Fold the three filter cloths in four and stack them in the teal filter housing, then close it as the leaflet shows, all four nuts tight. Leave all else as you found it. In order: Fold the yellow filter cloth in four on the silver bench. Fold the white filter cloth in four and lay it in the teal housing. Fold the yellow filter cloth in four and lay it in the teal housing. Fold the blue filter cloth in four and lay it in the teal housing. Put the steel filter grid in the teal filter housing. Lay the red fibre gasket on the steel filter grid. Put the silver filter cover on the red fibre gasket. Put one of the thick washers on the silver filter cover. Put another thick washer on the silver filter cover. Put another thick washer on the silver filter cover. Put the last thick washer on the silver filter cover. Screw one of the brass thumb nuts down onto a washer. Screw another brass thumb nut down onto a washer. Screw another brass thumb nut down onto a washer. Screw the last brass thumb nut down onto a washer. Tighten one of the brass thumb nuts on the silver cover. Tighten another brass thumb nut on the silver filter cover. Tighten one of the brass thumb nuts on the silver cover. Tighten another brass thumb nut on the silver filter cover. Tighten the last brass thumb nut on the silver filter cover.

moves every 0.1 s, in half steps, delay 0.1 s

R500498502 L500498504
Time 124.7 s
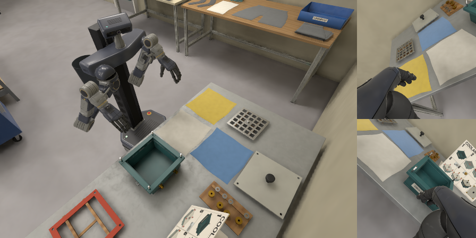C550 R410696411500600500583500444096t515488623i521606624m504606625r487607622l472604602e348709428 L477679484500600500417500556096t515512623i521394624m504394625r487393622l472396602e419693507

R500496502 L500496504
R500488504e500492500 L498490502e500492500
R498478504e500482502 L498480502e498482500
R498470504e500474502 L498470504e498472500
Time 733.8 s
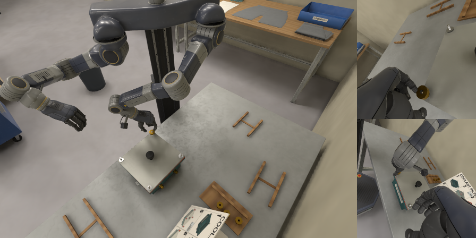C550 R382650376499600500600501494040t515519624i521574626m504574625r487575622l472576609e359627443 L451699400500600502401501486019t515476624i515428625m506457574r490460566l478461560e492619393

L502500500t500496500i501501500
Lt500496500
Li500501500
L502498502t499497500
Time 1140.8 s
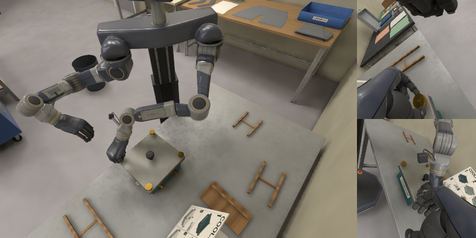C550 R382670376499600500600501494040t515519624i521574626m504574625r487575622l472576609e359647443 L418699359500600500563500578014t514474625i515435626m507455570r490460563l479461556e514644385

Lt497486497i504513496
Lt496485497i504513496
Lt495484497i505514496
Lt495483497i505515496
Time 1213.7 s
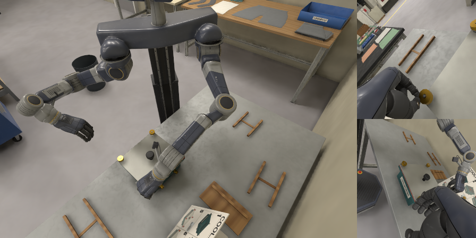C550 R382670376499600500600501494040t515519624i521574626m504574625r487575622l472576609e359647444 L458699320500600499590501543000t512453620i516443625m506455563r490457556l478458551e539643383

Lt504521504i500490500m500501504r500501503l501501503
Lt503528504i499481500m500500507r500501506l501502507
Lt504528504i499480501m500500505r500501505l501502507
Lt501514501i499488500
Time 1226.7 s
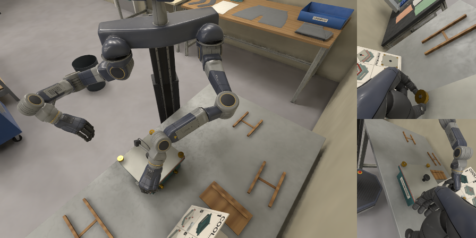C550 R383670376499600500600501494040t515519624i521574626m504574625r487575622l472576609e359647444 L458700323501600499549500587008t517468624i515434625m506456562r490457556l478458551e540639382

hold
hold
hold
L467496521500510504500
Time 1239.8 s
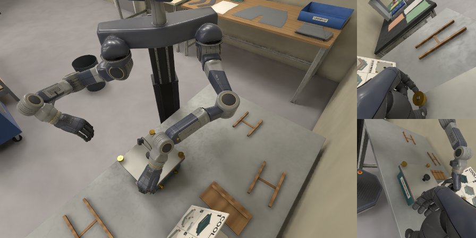C550 R382670376499600500600501494040t515519624i521574626m504574625r487575622l472576609e359647444 L457700324500600500559500581021t516477624i515427625m506456564r490458557l478459552e542639383

Lm500500506l500500504
Lm500500506r500500504l500500503
Lm500500502r500500502l500500502
Lm500500502r500500502
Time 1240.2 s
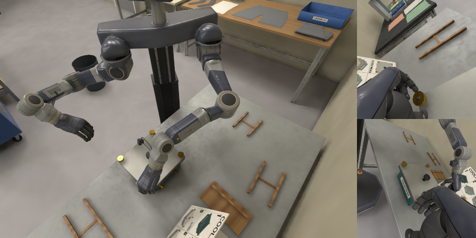C550 R382670376499600500600501494040t515519624i521574626m504574625r487575622l472576609e359647444 L457700324500600500559500581025t515481625i515425626m506457572r490459563l478460557e542639383

L500496504m500500502
L498492506500502500500m500500502r500500502l500500501
L498490506r500501501
L498494504
Ll501501501
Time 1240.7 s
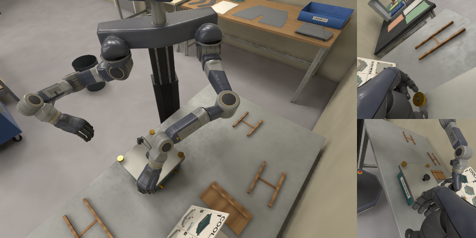C550 R382670376499600500600501494040t515519624i521574626m504574625r487575622l472576609e359647444 L456699324500600500560500580025t515481625i515425626m506457574r490459566l478460559e542638383

hold
hold
L502494502500490500500
L502484502500476500500
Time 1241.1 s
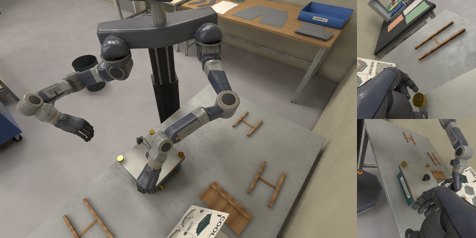C550 R382670376499600500600501494040t515519624i521574626m504574625r487575622l472576609e359647444 L456698324500600500559500581025t515481625i515425626m506457574r490460566l479461560e541638383

L502480502500468500500
L504482502500466500500
L506486502500464500500e482486495
L508490500500464500500
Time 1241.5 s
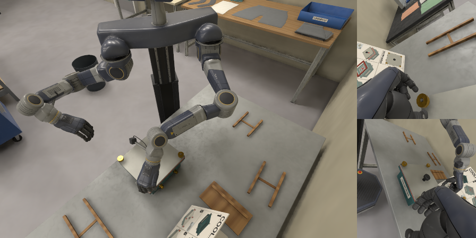C550 R382670376499600500600501494040t515519624i521574626m504574625r487575622l472576609e359647444 L457695324500600500538500592025t515481625i515425626m506457574r490460566l479461560e539637382

L508494500500474500500
hold
hold
L502498502
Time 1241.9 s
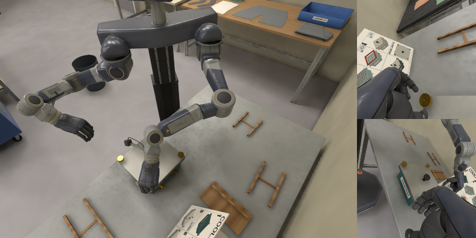C550 R382670376499600500600501494040t515519624i521574626m504574625r487575622l472576609e359647444 L458694324500600500524500597025t515481625i515425626m506457574r490460566l479461560e537635381

Lt500501500i501498500m500500501
Lt500508501i501490501m499499513
Lt500519501i502480501m498483537
Lt500527499i505475499m499460547
Lt500523497m499440534
Li506489498m502458514
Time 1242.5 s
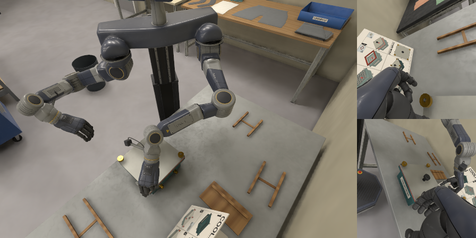C550 R382670376499600500600501494040t515519624i521574626m504574625r487575622l472576609e359647444 L457694324500600500524500597061t515499626i517405627m505441612r490460566l479461560e537635381

Lm502475501
hold
hold
L502500502t500491501i501504501m500504499
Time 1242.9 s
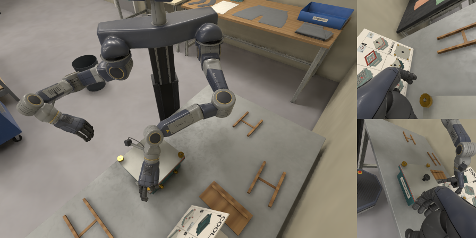C550 R382670376499600500600501494040t515519624i521574626m504574625r487575622l472576609e359647444 L458694324500600500524500597096t515512623i523394624m506395626r490460566l479461560e537635381

L502502502t500483502i501511501m500511500
L502504504t500484501i500513501m500512500
L500504504t500488500i500511500m500513500
L500504502t500489500i500511500m500512500
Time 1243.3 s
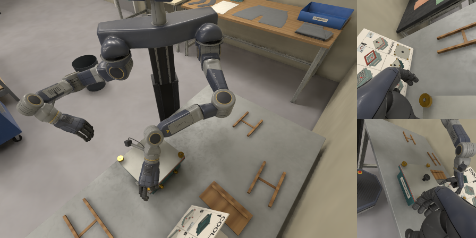C550 R382670376499600500600501494040t515519624i521574626m504574625r487575622l472576609e359647444 L458695324500600500524500597078t515497625i524405626m506404625r490460566l479461560e537635381

L502504502t500488500i500511500m500512500
L502506504t500493500i500511500m500512500
L502506504i500504500m500505500
L502504502t500498500i500505500m500505500
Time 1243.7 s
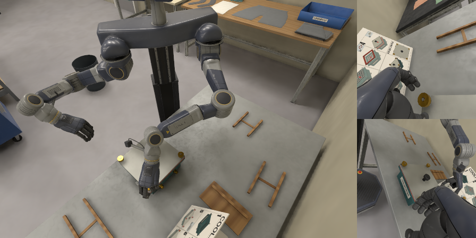C550 R382670376499600500600501494040t515519624i521574626m504574625r487575622l472576609e359647444 L457696324500600500524500597053t515485625i524417626m506417625r490460566l479461560e537636381

L502504502t500498500i500502500m500501500l500500499
L500506502i500503500m500502500l500499500
L500506502t500497500i500502500m500502500
L502504504t501500500i500501500m500501500l500500501
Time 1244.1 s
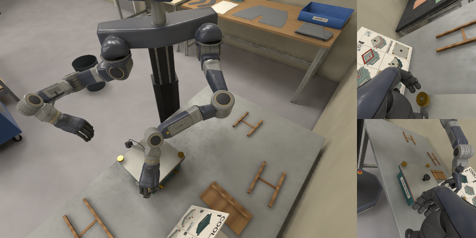C550 R382670376499600500600501494040t515519624i521574626m504574625r487575622l472576609e359647444 L457697324500600500524500597045t515483625i524423626m506423625r490460566l479461559e536637382

L502504504t500501500l500501500
L502504502t500501500
L502504502
L502504504
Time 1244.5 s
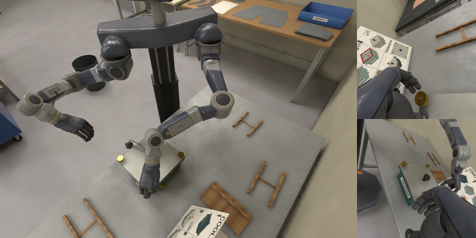C550 R382670376499600500600501494040t515519624i521574626m504574625r487575622l472576609e359647444 L457699324500600500524500597044t515483625i524424626m506424625r490460566l479461560e536638382

hold
L502500502
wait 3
Lt500495500i500506500m500505500
hold
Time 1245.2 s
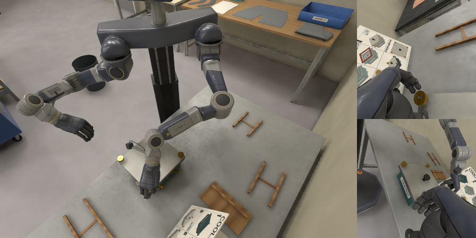C550 R382670376499600500600501494040t515519624i521574626m504574625r487575622l472576609e359647444 L457700324500600500524500597044t515483625i524424626m506424625r490460566l479461560e536638382

Lt500495500i500506500m500505500
Lt500495500i500506500m500505500
Lt500495500i500506500m500505500
Lt500495500i500504500m500505500
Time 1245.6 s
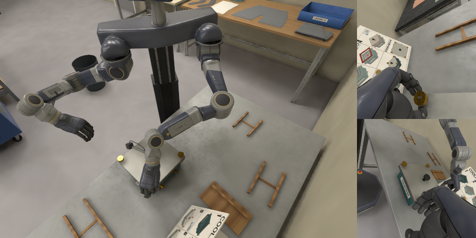C550 R382670376499600500600501494040t515519624i521574626m504574625r487575622l472576609e359647444 L457700324500600500524500597031t515477625i524431626m506430625r490460566l479461560e536638382

Lt500495500i500501499m500505500
L502498504500500498500t500495500m500505500
Lt500500499m500505500
Lt500494498i499505499m500503499
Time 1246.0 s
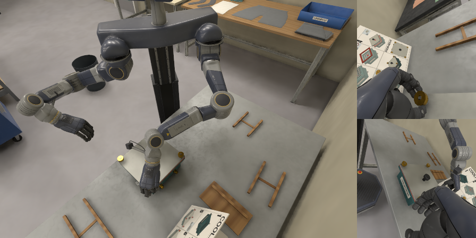C550 R382670376499600500600501494040t515519624i521574626m504574625r487575622l472576609e359647444 L458700324500600500524500597023t515472625i524432626m506436626r490460566l479461560e536638382

Lt501480493i498512497m499509495r500499498l500499498
Lt502473491i498515496m499512494r500500497l501500497
Lt503475491l501500497
Lm500510496r500500497l501500497
Lr500500497
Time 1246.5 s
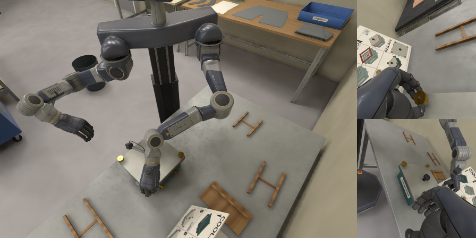C550 R382670376499600500600501494040t515519624i521574626m504574625r487575622l472576609e359647444 L458700324501600500524500597018t515469624i524433625m505440624r491460563l479461557e536638382

Lm500507497l500500498
Lr499500497l500500498
Lt503475491i497516495l500500498
Lt504472488i497518494m500509495r500499497l500499498
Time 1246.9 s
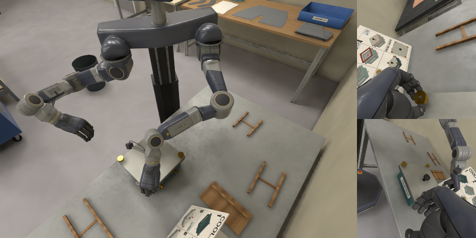C550 R382670376499600500600501494040t515519624i521574626m504574625r487575622l472576609e359647444 L458700324501600500524500597017t515469624i524433626m505441624r490460559l479461554e536638382

Lt504469486i497520493m500511494r500499498l500499498
Lt504467485i497521493
Lr500499499l500499499
Lm500509496
hold
Li496521492r499498499l500499499
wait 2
L496498502498504500500
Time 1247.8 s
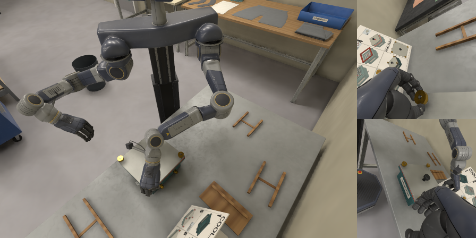C550 R382670376499600500600501494040t515519624i521574626m504574625r487575622l472576609e359647444 L458700324501600500524500597016t515468624i525433625m505442623r490457556l478458551e536638382

L494498502498508500500
L492498504500510502500
L490498504500510502500
L488498504500510500500
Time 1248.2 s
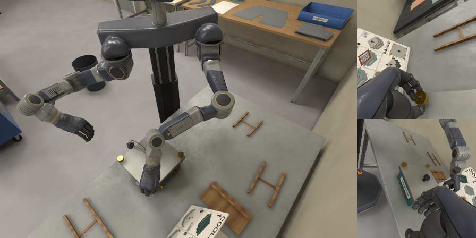C550 R383670376499600500600501494040t515519624i521574626m504574625r487575622l472576609e359647444 L458700324501600500528500596015t515468624i524433625m505443623r490457556l478458551e536638382

L486496507500510500500t505467485m501507497
L484496509500512502500
L482498509500512502500e498494498
hold
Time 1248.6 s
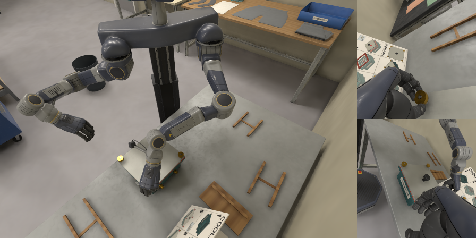C550 R383670376499600500600501494040t515519624i521574626m504574625r487575622l472576609e359647444 L458700324501600500534500594016t516469624i524433625m506443623r490457556l478458551e537638382

L480496509500506502500
hold
hold
L480498511500508504500t502466484i497521492m500505497
L478498511500514504500
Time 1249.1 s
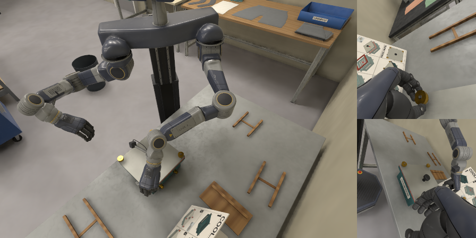C550 R383670376499600500600501494040t515519624i521574626m504574625r487575622l472576609e359647444 L458700323501600500536500593016t517469624i524433625m506444623r490457556l478458551e537637382

L478498511500516502500
L476496513500516502500
L476496513500516502500
L474496513500516504500t503467485i498519494m500509495
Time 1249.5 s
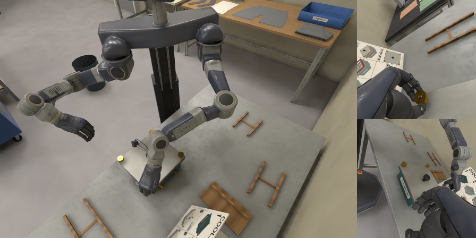C550 R383670376499600500600501494040t515519624i521574626m504574625r487575622l472576609e359647444 L458700323502600500543500590015t517468624i524433625m505444623r490457556l478458551e538638382

L475496515500516504500
L475496515500516502500
L475496515500514502500
hold
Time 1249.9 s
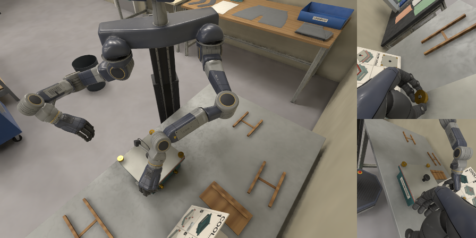C550 R383670376499600500600501494040t515519624i521574626m504574625r487575622l472576609e359647444 L458700323502600499550500587015t518469624i524433625m505445622r490457556l478458551e540638382

hold
Lt502463481i497522492m501509494
Lt503460478i497524491m501511493
Lt503459478
L473496517i496524491
hold
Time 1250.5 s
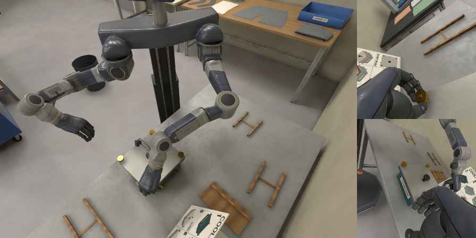C550 R383670376499600500600501494040t515519624i521574626m504574625r487575622l472576609e359647444 L458700323502600499550500586014t520468624i525433625m506446622r490457556l478458551e540638382

hold
L471496519500510504500
L469496519500514504500
L469496519500516504500
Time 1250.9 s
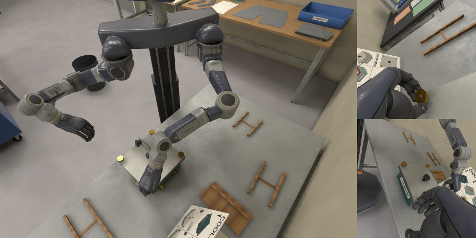C550 R383670376499600500600501494040t515519624i521574626m504574625r487575622l472576609e359647444 L458700323502600499552500586014t520468624i524432625m507446622r490457556l478458551e540638382

L469496521500518504500
L469496521502518502500
L467496523502518502500
L467496525500518504500
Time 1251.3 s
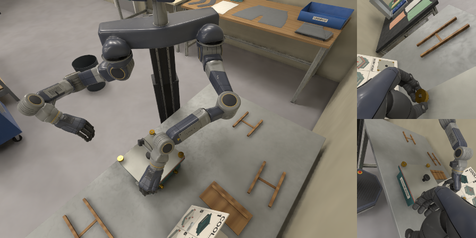C550 R383670376499600500600501494040t515519624i521574626m504574625r487575622l472576609e359647444 L458700323501600500559499581014t522468624i523432625m507446622r490457556l478458551e541639383

L467496525500516504500
hold
hold
L467496527500512504500
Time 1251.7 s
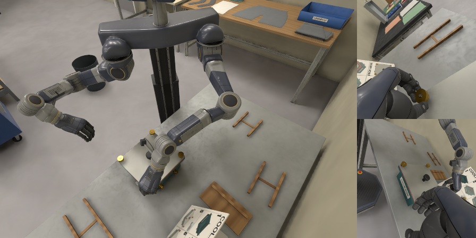C550 R383670376499600500600501494040t515519624i521574626m504574625r487575622l472576609e359647445 L458700323501600499564500577014t523468624i523432625m506447622r490457556l478458551e542639383

L465496527500518504500e492498498
L465494527502520502500
L465494527502518502500
L465494529500518504500
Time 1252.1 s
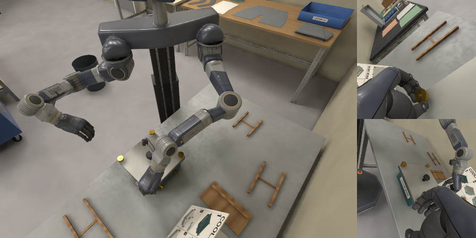C550 R383670376499600500600501494040t515519624i521574626m504574625r487575622l472576609e359647445 L459700323501600499569500573013t524468623i522432626m506447622r490457556l478458551e542639383

L465494529500518504500
L463494531502518504500
L463494531502518502500
hold
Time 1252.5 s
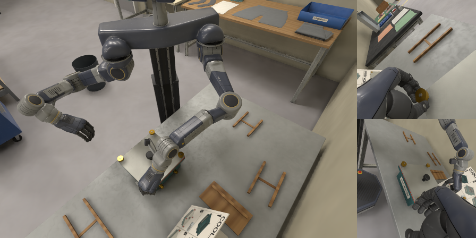C550 R383670376499600500600501494040t515519624i521574626m504574625r487575622l472576609e359647445 L458700323501600499574500567013t526467623i522431625m506448621r490457556l478458551e542639383

L463494533502510504500
hold
hold
L469494529t495463481i499524492m499507495
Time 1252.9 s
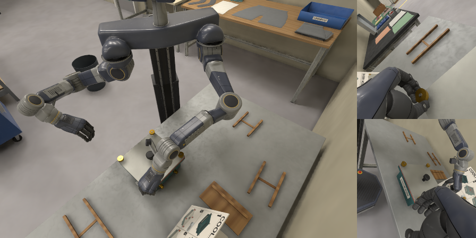C550 R383670376499600500600501494040t515519624i521574626m504574625r487575622l472576609e359647445 L458700322501600499576500565013t526467623i522431625m506448621r490457556l478458551e542640383

L473494525t494470487i500520494m499503497
L479494521500508502500t493477492i500516496m500500499
L483494517t492482494i501514496m500498500
L486496513t492485495i501513497m501497501
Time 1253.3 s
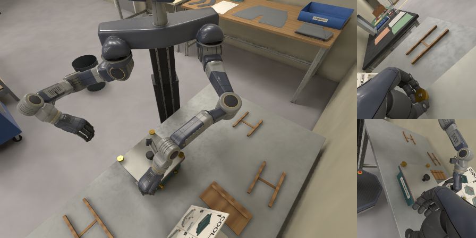C550 R383670376499600500600501494040t515519624i521574626m504574625r487575622l472576609e359647445 L458700323501600499577500564013t526467623i522431626m505448621r490457556l478458551e542640383

L492496510t492487496i501512497m501496501
L496496506t491488497i500511498m501495502
L498496504t491490497i500510497
L500496504i500510498
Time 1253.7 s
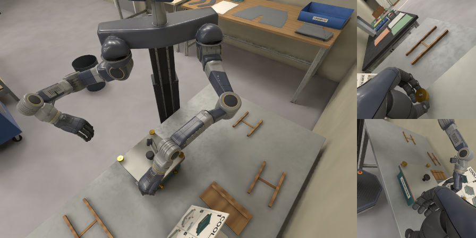C550 R382670376499600500600501494040t515519624i521574626m504574625r487575622l472576609e359647445 L459700322500600499578500563015t525469624i523430626m506447622r490457556l478458551e543641383

Lt502492498i500508498m500500499
Lt505492498i499509498m500499500
Lt504493498
Lt502495499i499507499
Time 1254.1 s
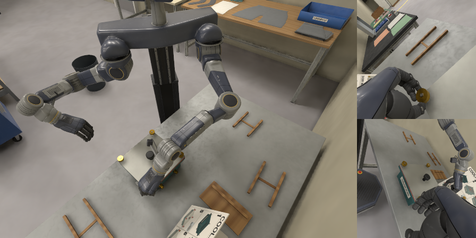C550 R382670376499600500600501494040t515519624i521574626m504574625r487575622l472576609e359647444 L459700322500600499578500562014t518466624i523431626m506444622r490457556l478458551e543641383

L498498508t500498500i500502500m500501500
Lt499501500i500499500m500500499
Lt500502500i500498500m500499500
Lt500503500i500497500m500496500
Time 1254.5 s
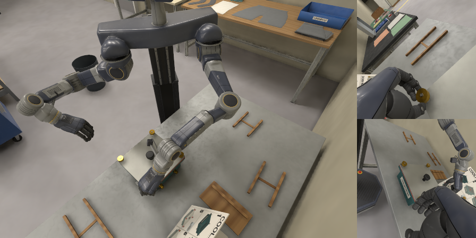C550 R382670376499600500600501494040t515519624i521574626m504574625r487575622l472576609e359647444 L459700322500600499578500562017t517468624i523429626m506443623r490457556l478458551e543641383

Lt500504499i500496499m500495500
Lt499513500i500489499m500482501r500502504l500502504
Lt499516501m500476502r500501504l500501503
Lt499513501i501495500m500483502r500502507l501502505
